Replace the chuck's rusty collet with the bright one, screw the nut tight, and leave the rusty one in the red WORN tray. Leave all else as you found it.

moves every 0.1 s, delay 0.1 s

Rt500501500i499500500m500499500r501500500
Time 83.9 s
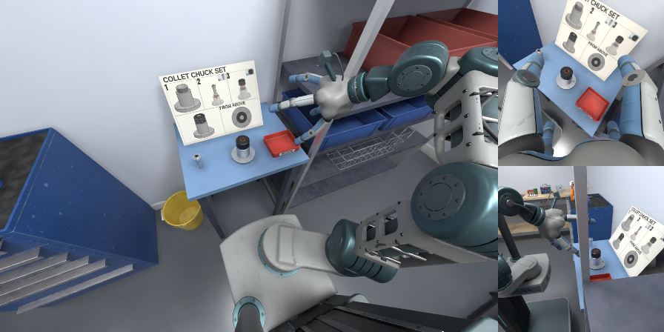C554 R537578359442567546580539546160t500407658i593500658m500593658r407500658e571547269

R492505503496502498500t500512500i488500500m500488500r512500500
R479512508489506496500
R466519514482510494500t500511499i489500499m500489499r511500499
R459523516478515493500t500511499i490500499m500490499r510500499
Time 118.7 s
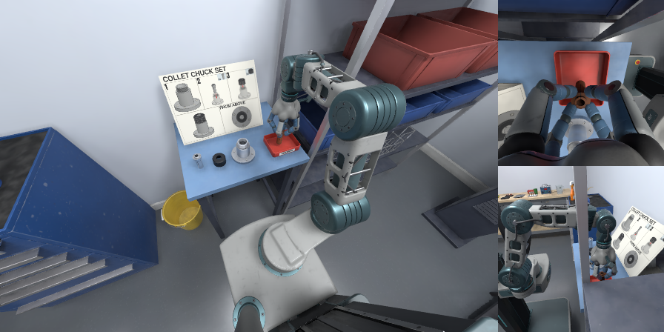C554 R536628388500600500463500407027t500478656i522500657m500523657r476500657e558552320

R500506499t500508496i487500494m500487494r513500494
Rt500499500i501500500m500501500r499500500
R500501500t500497500i503500500m500503500r497500500
Rt500496500i505500500m500505500r495500500
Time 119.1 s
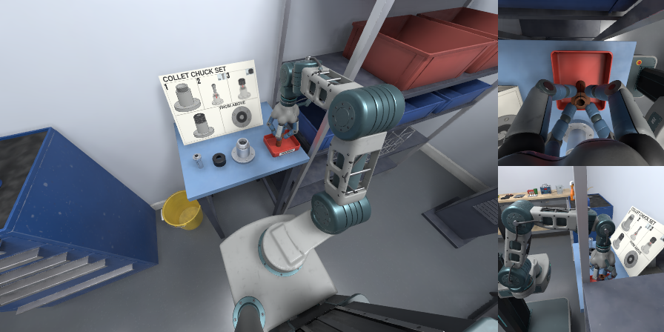C554 R536631388500600500463500407029t500476657i523500658m500524657r475500657e558552321

Rt500489500i512500499m500510500r490500500
Ri511500500
Rt500494501i507500500r495500500
R500495500i502500500m500502500r499500500
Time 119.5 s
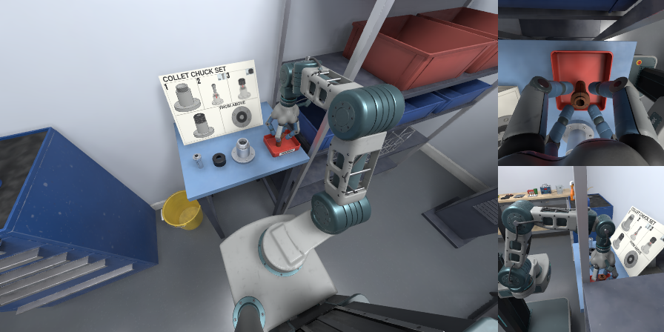C554 R536631388500600500463500407048t500466657i533500657m500533657r466500657e558552321

R500481500
R498467499
R492457497
R482455495
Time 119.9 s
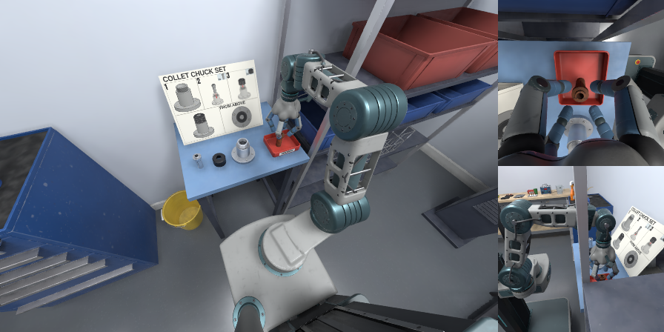C554 R536624388500600500463500407051t500465658i535500657m500535657r465500657e558551319

R469465490
R458478486
R451489483
R448496482
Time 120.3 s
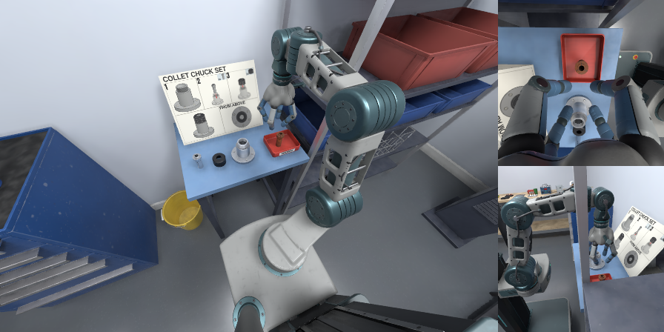C554 R524609384500600501463500407051t500465658i535500657m500535657r465500657e555549318

R449500482
R449500482
R449500482
R449500482
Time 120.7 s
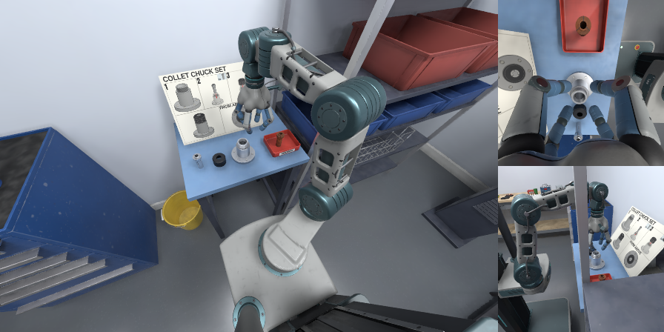C554 R502608375500600500463500407051t500465658i535500657m500535657r465500657e547549319

R449500483
R448500483
R448500482
R449500482
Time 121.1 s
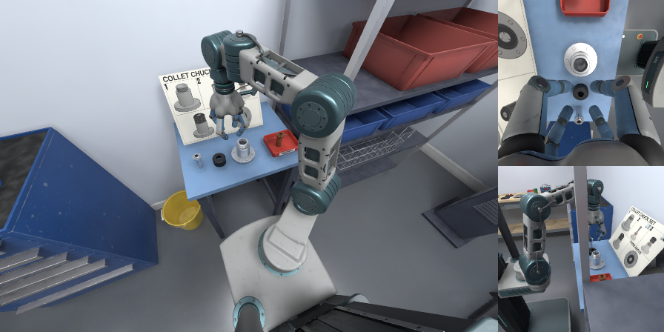C554 R480608367500600500463500407051t500465658i535500657m500535657r465500657e536550323

R450500483
R451504484
R455514485
R463523487
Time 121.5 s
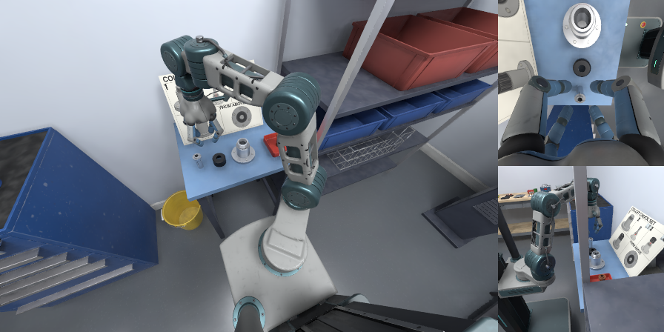C554 R459609359500600500463500407051t500465658i535500657m500535657r465500657e522551325

R477528492
R490526496
R498515499
hold
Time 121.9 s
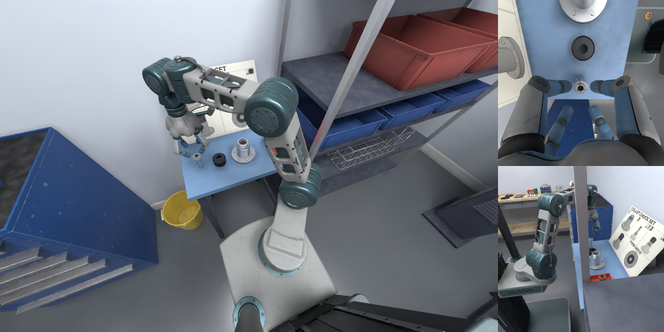C554 R448619355501600500463500407051t500465658i535500657m500535657r465500657e514554327

hold
R501514501t500502500i498500500m500498500r502500500
R501526501t500504499i495500499m500494499r506500499
R500527501t500501500i499500500m500499500r501500500
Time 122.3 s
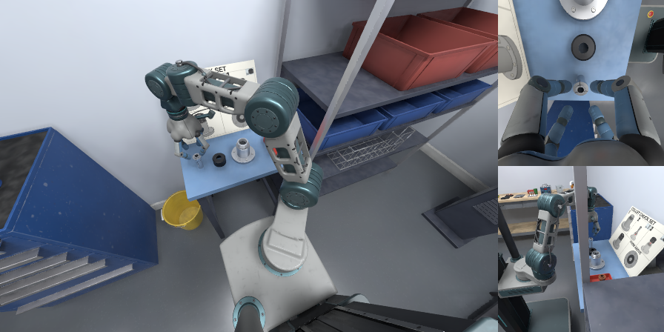C554 R448623355500600500463500407051t500465658i535500657m500535657r465500657e514555327

R500520501t500501500
R500512500m500501500r499500500
hold
hold
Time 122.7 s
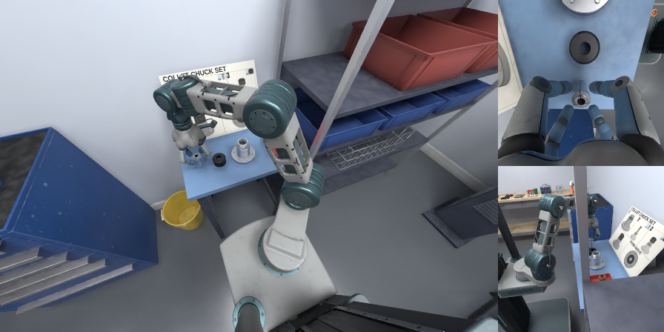C554 R448632355500600500463500407047t500467658i533500657m500533657r467500657e513556327

R501499500t500505500i496500500m500496500r504500500
hold
Rt500505500i496500500m500496500r504500500
Rt500505500i496500500m500496500r504500500
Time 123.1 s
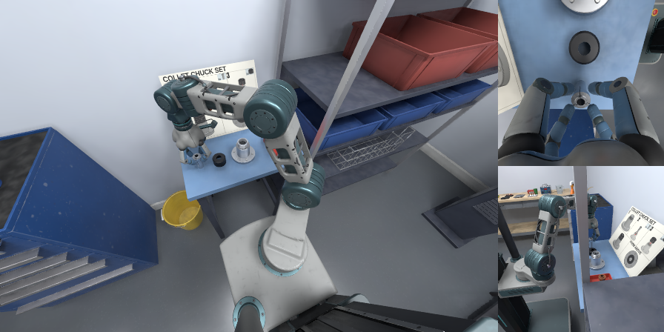C554 R448632355500600500463500407039t500472658i530500657m500530657r470500657e514556327

Rt500505500i496500500m500496500r504500500
Rt500505500i496500500m500496500r504500500
Rt500500499i496500500m500496500r504500500
Rt500500499i496500500m500501500r499500500
Rt500502499i499500499m500498499r501500499
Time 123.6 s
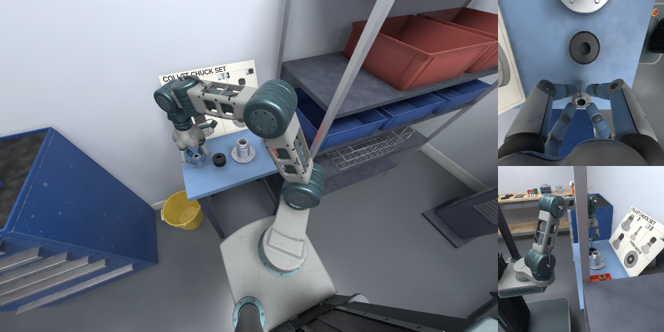C554 R448632355500600500463500407032t500475658i525500657m500526658r474500658e514556327

Rt500514495i483500492m500482492r518500492
Rt500523489i471500483m500468482r532500482
Rt500522488i469500482m500467481r532500481
Rr531500482
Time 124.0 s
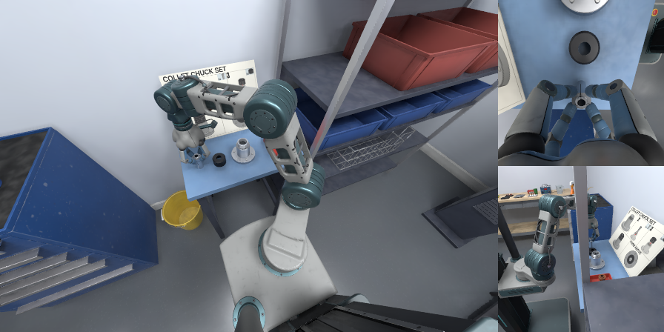C554 R448632355500600500463500407028t500478657i523500656m500525657r476500657e514556327

hold
Rm500467480r531500481
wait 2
R500487500
R500473500
R502459501t500521489i469500481r532500481
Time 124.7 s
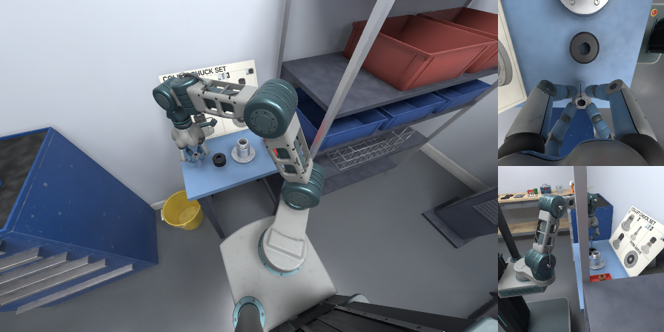C554 R448628355500600500463500407027t500478656i523500656m500525657r476500656e514555327

R506450502t500523487i467500479m500465478r534500479
R518451506t500526485i464500475m500461474r537500475
R531459511t500528483i460500472m500458470r541500471
R542473515i460500471m500457469r541500470
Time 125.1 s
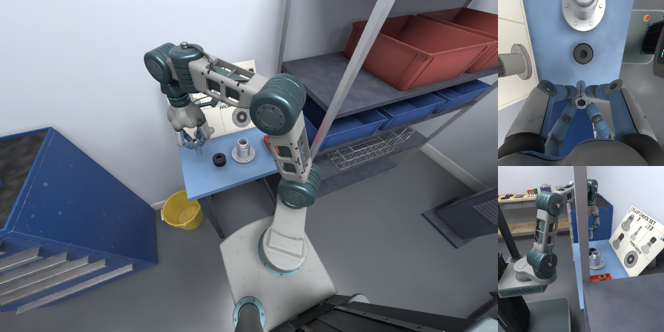C554 R453609357500600500463500407027t500479656i523500656m500525657r477500656e517552326

R549485518
R553494519
R554498519
R553500519
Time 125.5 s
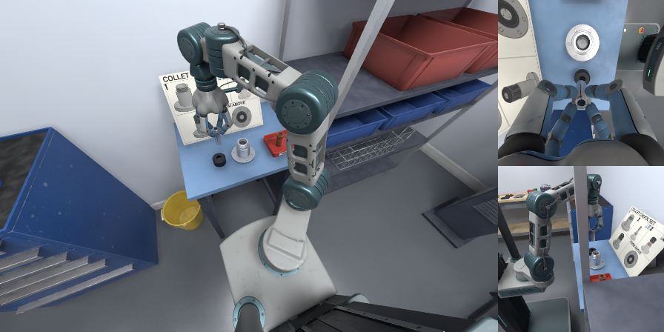C554 R474603366500600500463500407027t500479656i523500656m500524657r477500656e530549324

R550500518e523494489
R538504514e514495489
R523508508
R511506504
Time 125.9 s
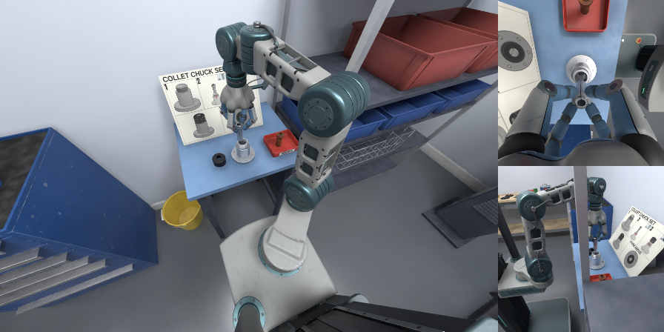C554 R492605372500600500463500407027t500479656i523500656m500524657r477500656e541547320

R505501502
hold
hold
hold
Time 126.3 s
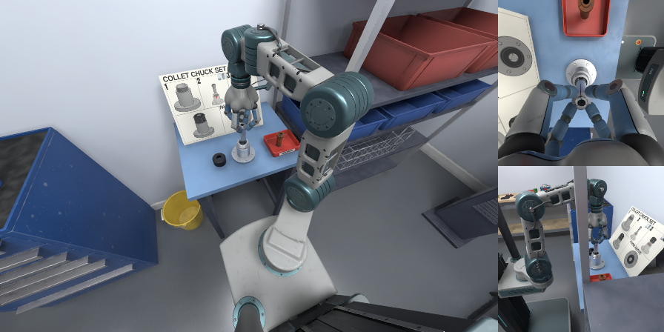C554 R495606373500600500463500407027t500479656i523500656m500524657r477500656e542547319

hold
R499507500
R500515501
R500519501
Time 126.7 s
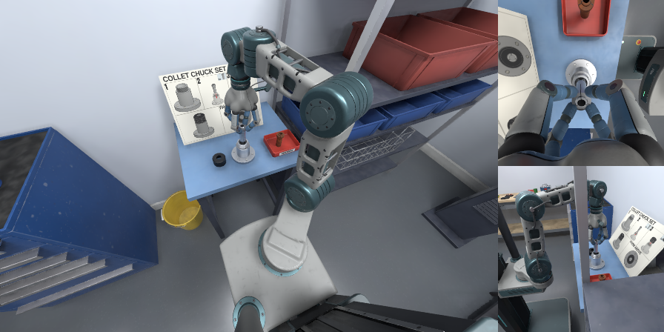C554 R494608374500600500463500407027t500479656i523500656m500524657r477500656e542547319

R500520500
R500523499
R500525500
R500523500
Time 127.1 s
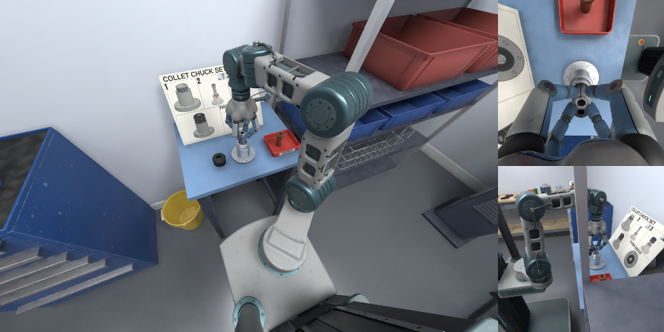C554 R494618374500600500463500407027t500479656i523500656m500524657r477500656e542547320

R500520500t500522488i468500480m499466479r533500480
R501512500t500508497i488500495m500487495r512500495
Rt500499500i501500500m500501500r499500500
R500502500t500497500i503500500m500503500r497500500
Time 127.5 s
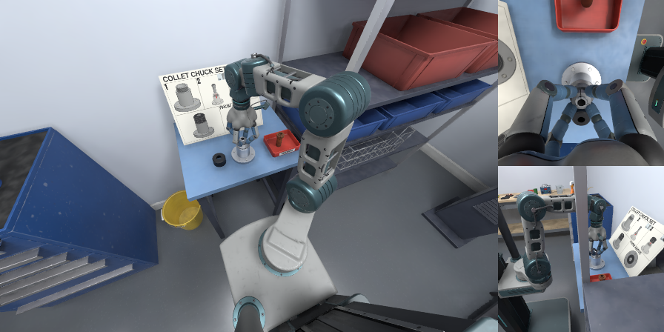C554 R494625374500600500463500407028t500477657i523500657m500525657r476500657e542548321

Rt500496500i505500500m500505500r496500500
R500501500t500488500i512500500m500512500r489500500
Rt500487500i512500500m500513500r488500500
Rt500492500i507500500m500508500r493500500
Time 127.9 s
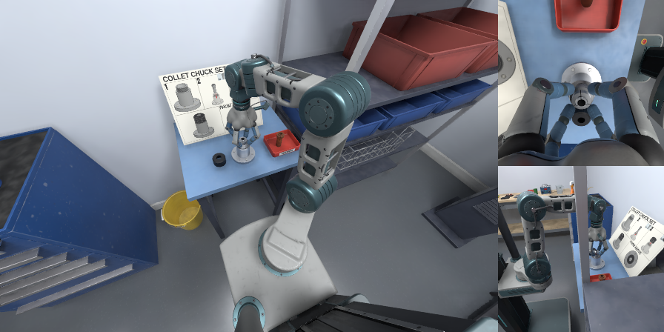C554 R494625374500600500463500407046t500468657i532500657m500533657r468500657e542548321

R500497500t500494500i506500500m500505500r494500500
R500486500t500493500i508500500m500506500r493500500
R498475499
R490474496
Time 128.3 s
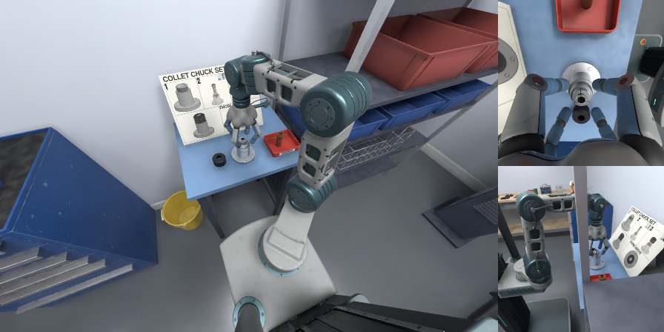C554 R494621374500600500463500407064t500458657i541500657m500542657r459500657e542548320

R480480492
R468489487
R460498484
R457506483
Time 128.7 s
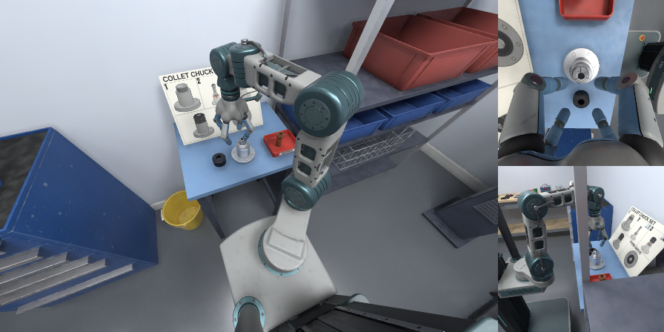C554 R484614369500600500463500407069t500456657i544500657m500544657r457500657e539547320

R460514484
R470526487
R480536491
R491535496
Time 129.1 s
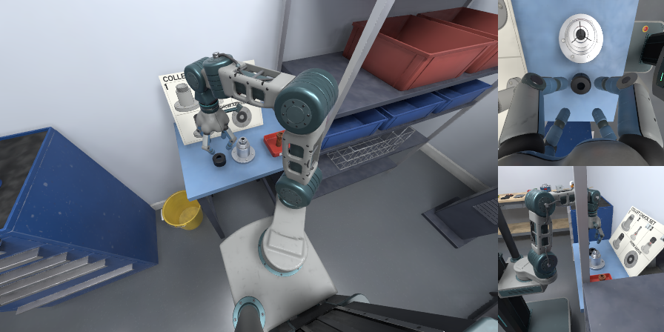C554 R469623363501600500463500407069t500456657i544500657m500544657r457500657e530548323

R498528499
R501515500
hold
hold
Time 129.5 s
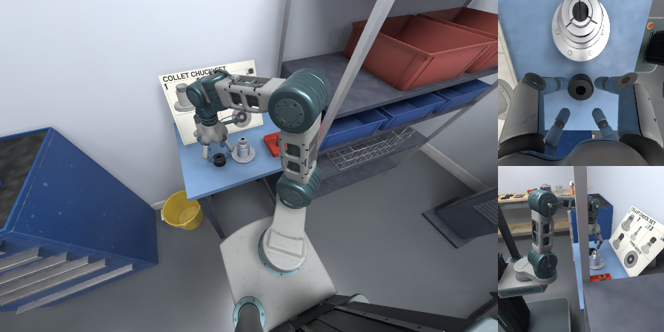C554 R468632362500600500463500407069t500456657i544500657m500544657r457500657e527549324

hold
R500514501m500499500
R500528501t500503499i495500499m500494499r506500499
R500530501t500499500i501500500m500501500r499500500
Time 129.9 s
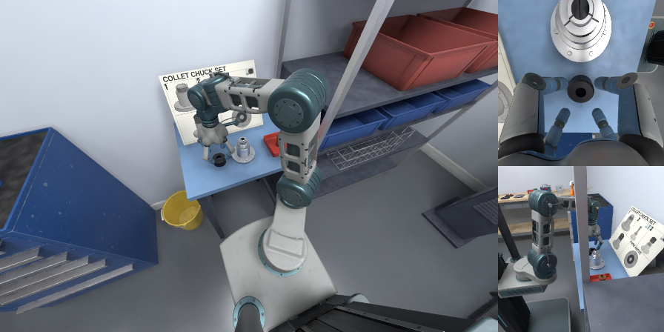C554 R468636362500600500463500407068t500457657i544500657m500544657r457500657e526549325

R500523500t500504499i493500499m500494499r507500499
R500513499t500503501i497500501m500497501r503500501
R500505500
Rt500503501i497500501m500497501r503500501
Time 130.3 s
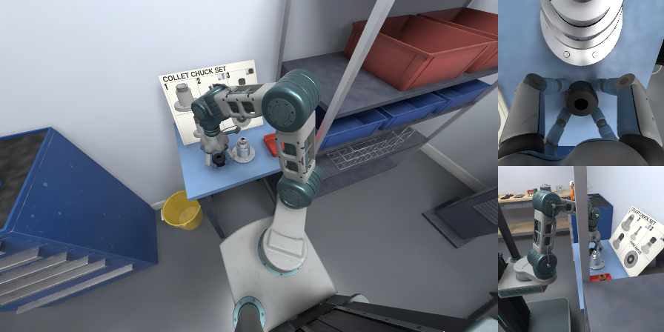C554 R468645362500600500463500407060t500460657i539500657m500539657r462500657e524550327

Rt500505500i496500500m500496500r504500500
Rt500505500i495500500m500495500r505500500
Rt500502500i500500501m500499500r501500500
R500498500t500512496i482500494m500481493r519500493
R500489500t500523489i465500482m500464482r536500482
R500477500t500531484i454500472m500454472r545500472
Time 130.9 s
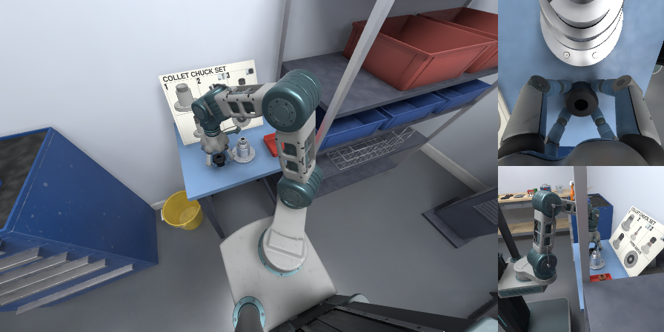C554 R468645362500600500463500407053t500464658i536500658m500536658r465500658e524550327

R500462500500496500500t500529485i456500473
R501451500500491500500r544500473
R506448502500484500500
R514452506500477500500
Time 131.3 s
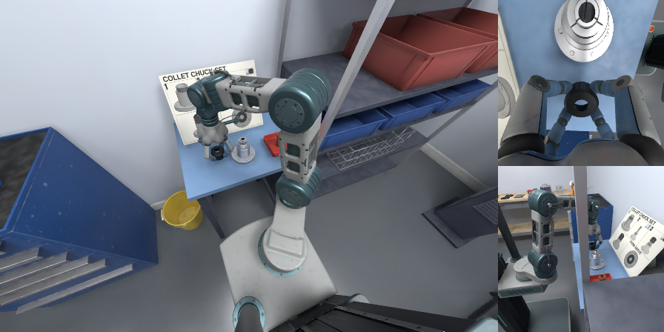C554 R468630362500600500469500405050t500466656i535500657m500535657r466500657e528548324

R527464511500472500500
R538476515500469499500
R546488518500470499500
R545497518500474500500
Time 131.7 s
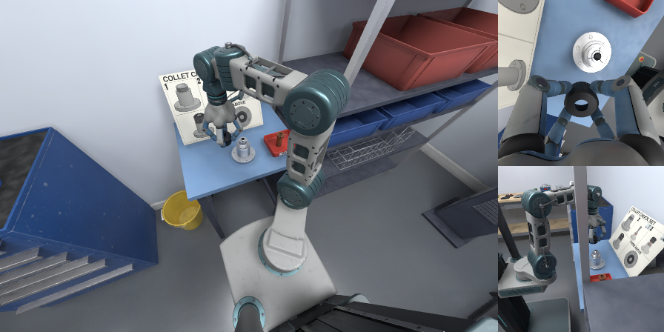C554 R479614367500600500508500400050t500466656i535500657m500535657r466500657e535547321

R535506514500481500500
R521511509500489500500
R509509504500495499500
hold
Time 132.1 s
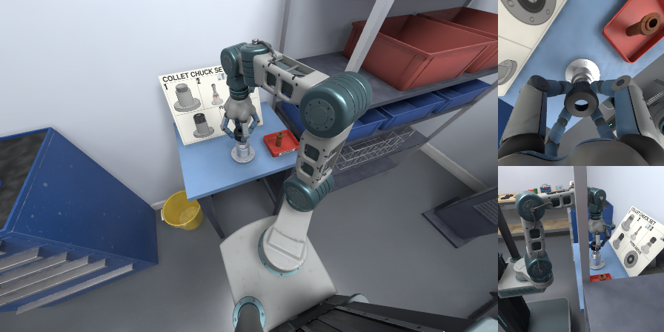C554 R493616373499600500536500407050t500466656i535500657m500535657r466500657e542547320

hold
hold
hold
R500507500
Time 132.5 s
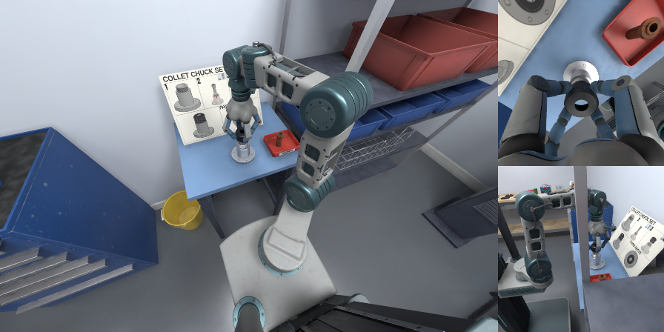C554 R494617373500600500537500407050t500466656i535500657m500535657r466500657e542547319

R499515500
R500517500
R500514500
R500511500
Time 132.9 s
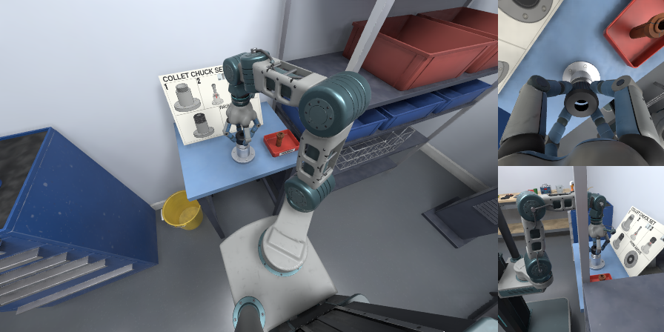C554 R494622373500600500537500407050t500466656i535500657m500535657r466500657e542547320

R500509500
R500505500
hold
hold
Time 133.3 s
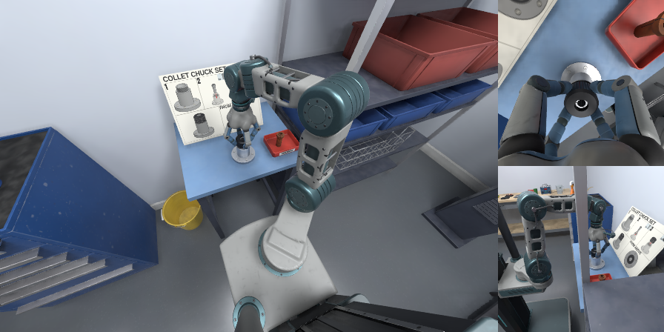C554 R494626373500600500537500407050t500466656i535500657m500535657r466500657e541548321

R500500500500524500500e503501501
R501500501501549500500
R501501500501558500500
R501501500500559500500
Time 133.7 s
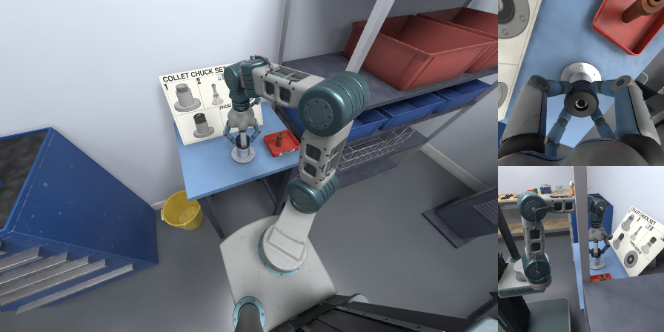C554 R494626373500600500504500400050t500466656i535500657m500535657r466500657e541548321

R501500500500559500500
R501500500500559500500
R501501499500559500500
R501501499500559499500
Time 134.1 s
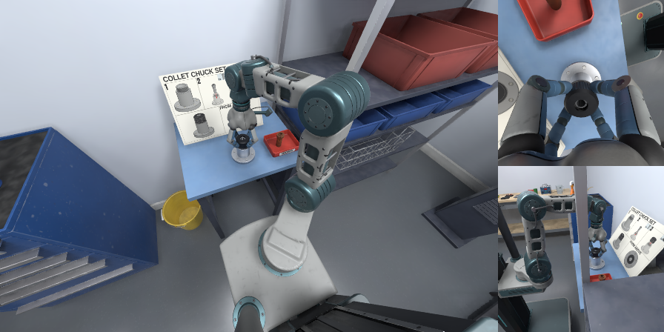C554 R494626373500600500425499433050t500466656i535500657m500535657r466500657e541547320

R501500499500559499500t500528487i456501473r544501473
R501500499500559499500
R501501499500559500500
R500501499500559500500e500500500
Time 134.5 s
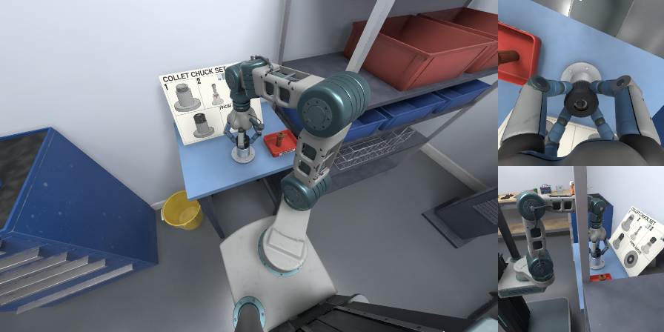C554 R494626373500600500401500515050t500466656i535500657m500535657r466500657e541547319

R500500499499559500500
R500500499499559500500
R500501499499559499500
R500501499500559500500
